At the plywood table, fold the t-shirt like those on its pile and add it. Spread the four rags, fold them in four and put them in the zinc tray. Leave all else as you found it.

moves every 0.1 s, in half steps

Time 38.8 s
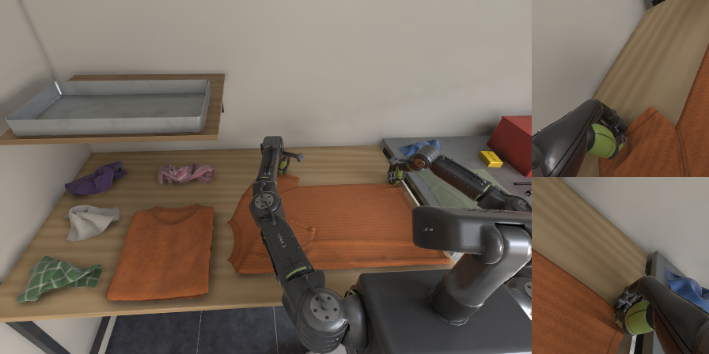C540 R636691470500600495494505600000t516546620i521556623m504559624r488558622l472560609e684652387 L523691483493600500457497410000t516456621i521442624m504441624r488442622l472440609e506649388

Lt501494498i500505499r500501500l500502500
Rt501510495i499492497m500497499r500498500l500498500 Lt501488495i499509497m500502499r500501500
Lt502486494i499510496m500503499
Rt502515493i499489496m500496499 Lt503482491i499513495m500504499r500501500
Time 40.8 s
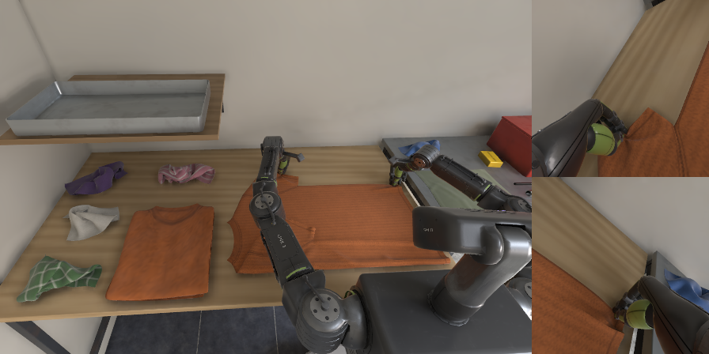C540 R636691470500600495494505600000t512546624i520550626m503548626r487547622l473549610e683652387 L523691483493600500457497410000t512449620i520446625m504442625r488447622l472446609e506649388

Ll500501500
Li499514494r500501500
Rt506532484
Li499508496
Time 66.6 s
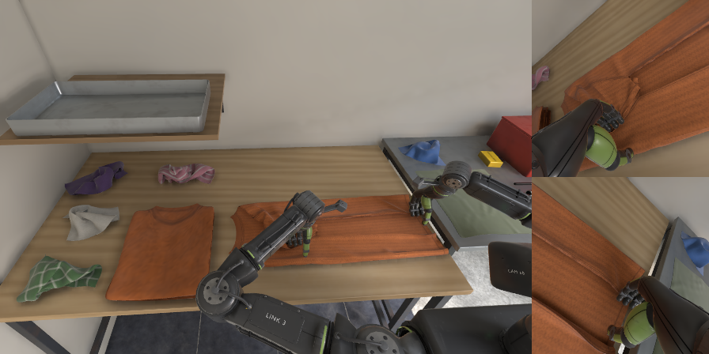C540 R639685417502594467493533594045t515517624i521577625m504577625r487577621l472579610e704648370 L534685384507594468521467408045t515483624i521423625m504424626r488423622l472421609e481648325

R512468481509488502500 L517468496509516502500e500486500
R512466487509486502500 L513466498510514501500
R512466489511486502500 L510466498510512501500
R512464492511486502500 L510466498511510502500
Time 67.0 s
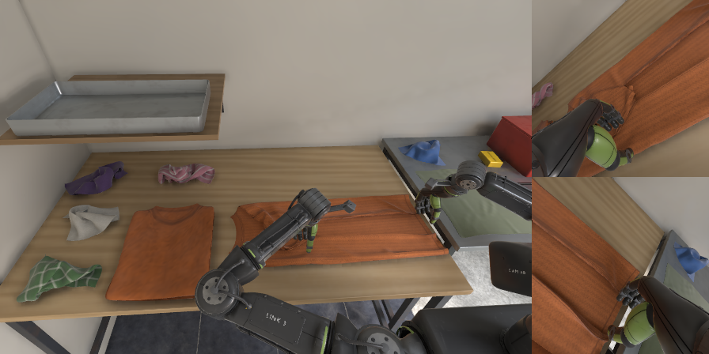C540 R642678414504597475484526595045t515517624i521577625m504577625r487577621l472579610e709646367 L537678384503597474511474404045t515483624i521423625m504424626r488423622l472421609e481646325

R510470495509488502500 L508472497510508501500
R508480497506492500500 L505480497507506501500
R504488498503496500500 L501490499
R501494499
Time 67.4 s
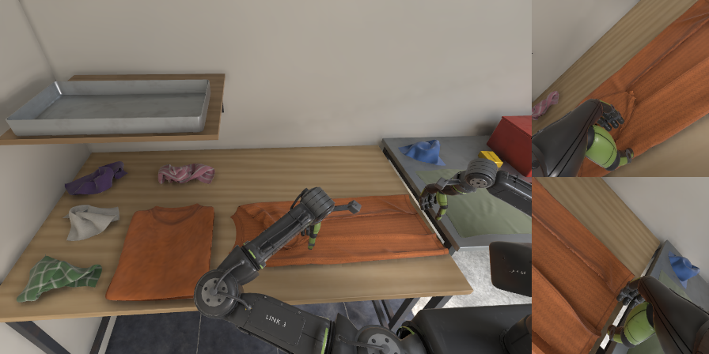C540 R643674414505598480477521595045t515517624i521577625m504577625r487577621l472579610e711645365 L537674384501598479506479402045t515483624i521423625m504424626r488423622l472421609e481645324

L501498499
hold
hold
hold
R501498493501492501500i500501500r500501500l500501500 L516494509503506500500t500501500m500499500l500499500
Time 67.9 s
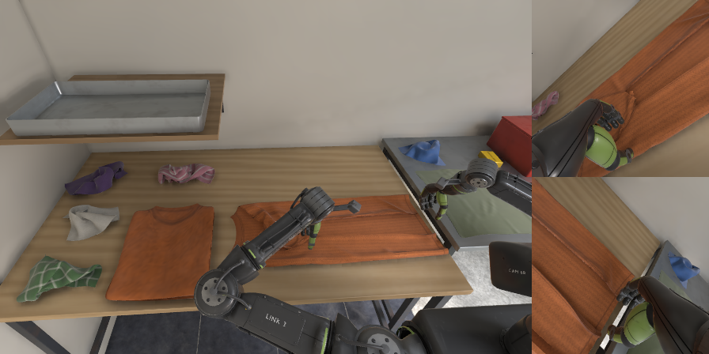C540 R643674414505598480477521595045t515517624i521577625m504577625r487577621l472579610e711645365 L538674384501598479506479402045t515483624i521423625m504424626r488423622l472421609e481645324

R502498486504486501500t500498500i500502500m500502500r500502500l500502500 L534490522507512498500t500502500i500499500m500498500r500498500l500498500
R504498480504478501500 L554484535510518498500
R507498474506472502500t500497500i500502500m500502500r500502500l500502500 L568484544511522499500t500502500i500498500m500498500r500498500l500498500
R505498473506470502500 L575484548513524498500i500498500
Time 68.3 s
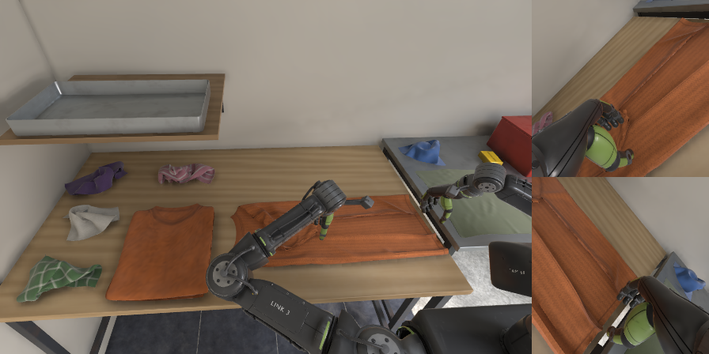C540 R644674410507599485460517590050t515515624i521579625m504579625r487579621l472582610e715646362 L550671393500599486492486401049t515485624i521422625m504421626r487421621l472418609e485645334

R505498473504470504500i500502500m500502500r500502500l500502500 L576486547513526498500t500502500i500498500m500498500r500498500l500498500e534492555
R505498473504470504500 L576488547513526498500e537496554
R504498471504470504500t501498500i500502500m500502500r500502500 L578490545511526497500t500502500i500498500m500498500r500498500l500498500e544500555
R504498474504470504500l500501500 L578494545510526498500l500499500e544504553
